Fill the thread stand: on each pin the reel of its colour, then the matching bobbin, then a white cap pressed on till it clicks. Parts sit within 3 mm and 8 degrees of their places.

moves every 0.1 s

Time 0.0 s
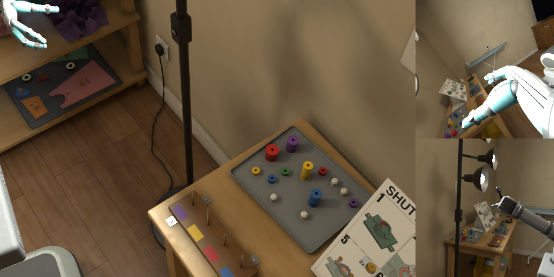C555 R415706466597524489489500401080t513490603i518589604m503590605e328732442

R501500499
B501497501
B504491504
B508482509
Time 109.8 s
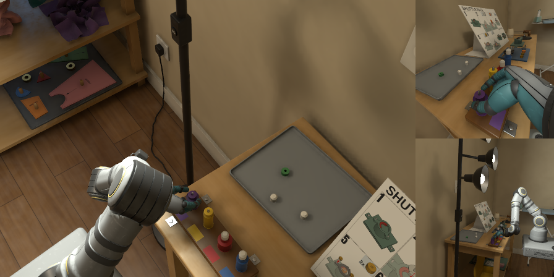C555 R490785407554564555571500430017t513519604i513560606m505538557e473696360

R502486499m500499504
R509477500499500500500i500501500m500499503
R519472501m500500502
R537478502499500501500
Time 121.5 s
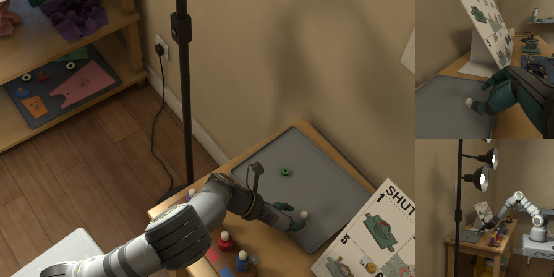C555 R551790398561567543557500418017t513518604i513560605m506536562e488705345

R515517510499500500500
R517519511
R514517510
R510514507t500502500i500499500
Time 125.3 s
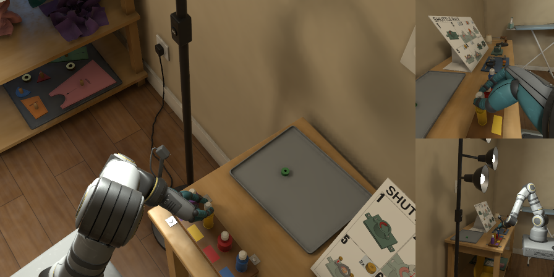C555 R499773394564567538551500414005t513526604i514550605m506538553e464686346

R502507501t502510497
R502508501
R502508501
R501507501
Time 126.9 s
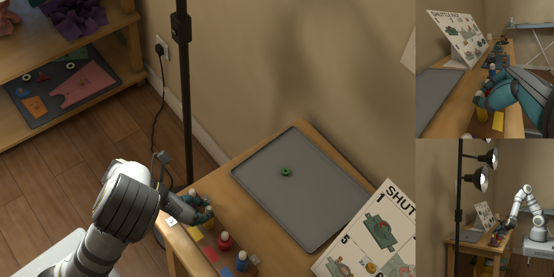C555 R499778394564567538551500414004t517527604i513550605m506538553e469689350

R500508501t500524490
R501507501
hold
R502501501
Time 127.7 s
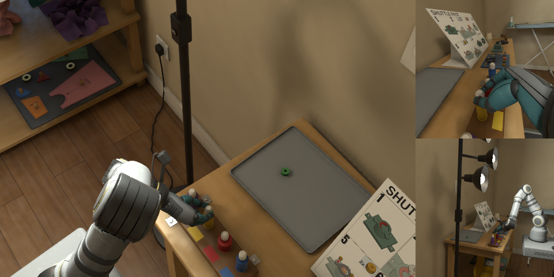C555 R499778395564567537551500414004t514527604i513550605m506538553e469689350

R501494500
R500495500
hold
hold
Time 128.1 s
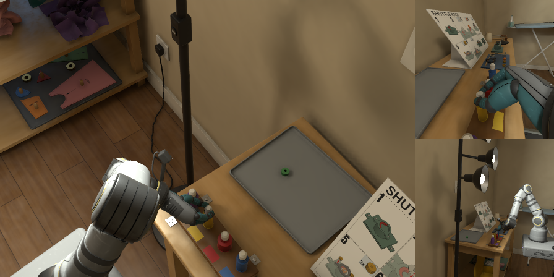C555 R500778395564567538551500414004t513527604i513550605m506538553e468689350

R500499500t502519493i504481492
R499501499t501507498i501493498
R499502499t501499500i500501500
Rt501499500i500501500
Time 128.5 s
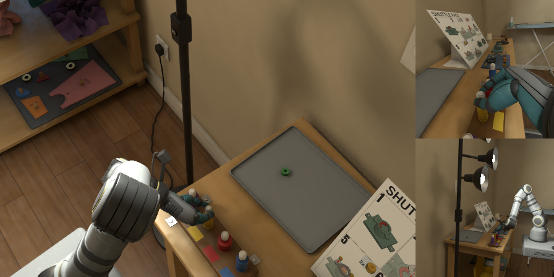C555 R499778395564567538551500414006t512525604i513552605m506538553e469689350

Rt501498500i500501500
Rt501498500i500502500
Rt500495500i500505500m500500501
Rt500494500i500507500m500498503
Rt500496500m500498506
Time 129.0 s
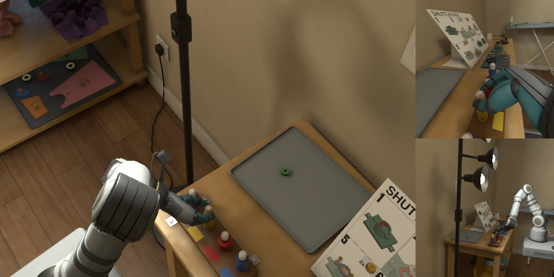C555 R499778395564567538551500414013t513521604i513557605m506537554e469689350

R500493500m499499506
R500485500m499500505e488492490
R499473499m500501504e473483482
R498463498m500500502e456477477
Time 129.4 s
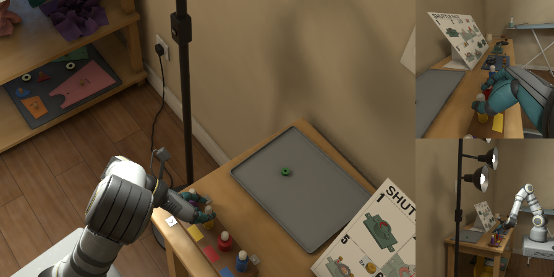C555 R499774395564567538551500414016t513519604i513560605m505536561e466687348

R497462497m500501501e444476479
R496466497500500500500m500501501e444481482
R495474497e461489484
R495478497e492497480
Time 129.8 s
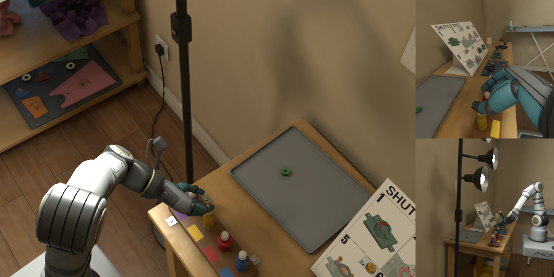C555 R498763394564567538551500414017t513519604i513560605m505537562e450680341

R496478497t500499500i500501500e517503476
R495474496t500493500i500506500
R494469495t500488500i500512500
R493470494t500485500i500515500
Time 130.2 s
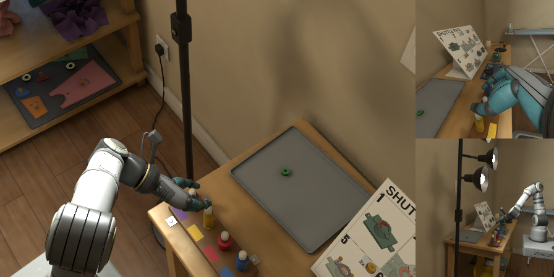C555 R496756393563567538551500414025t513514604i513566606m505537562e457682333

R494475495
R496483497
hold
hold
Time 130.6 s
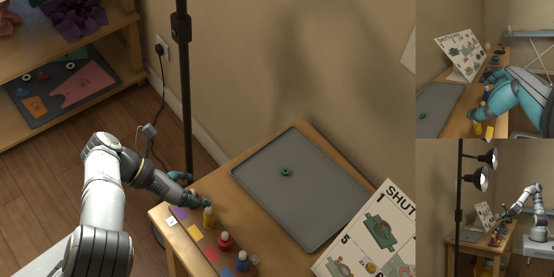C555 R494749391564567538551500414041t513503604i513576606m505537562e462684327

hold
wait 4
R501501500
hold
hold
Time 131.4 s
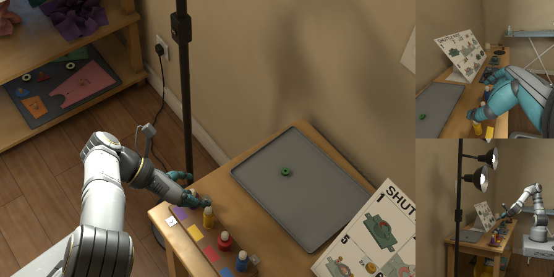C555 R494749391564567538551500414041t513503604i513576605m505537562e462684327

hold
hold
hold
hold
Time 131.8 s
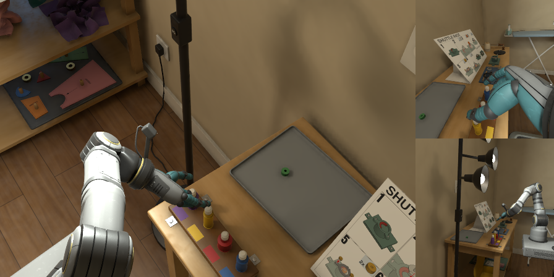C555 R494749391564567538551500414041t513503604i513576605m505537562e462684327

hold
hold
hold
hold
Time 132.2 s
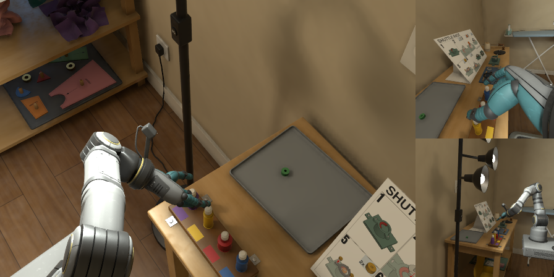C555 R494749391564567538551500414041t513503604i513576605m505537562e462684327

done
